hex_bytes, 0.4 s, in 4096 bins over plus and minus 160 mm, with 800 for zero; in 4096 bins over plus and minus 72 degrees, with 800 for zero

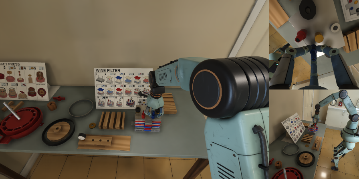R 107 569 465, 0 100 0, 88 0 47, 15, tips 0 -16 145, 11 7 146, -15 8 146. Base. Head 1 40. Camera 1567, 0 64 77, 100 0 0

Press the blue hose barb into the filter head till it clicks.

7FF8027F8800800800D5D8006A48A39988F19166568EE90A800800800800800
